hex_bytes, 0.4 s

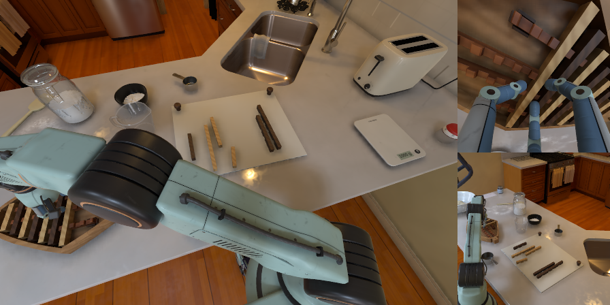R -490 545 161, -14 99 1, -96 -13 -25, 37, tips 0 -22 147, 24 15 147, -25 16 146. Base. Camera 596, 0 86 52, 100 0 0

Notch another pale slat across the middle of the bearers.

7C87676408057FF839BF780080F80280D7FD7F4800800800800800800
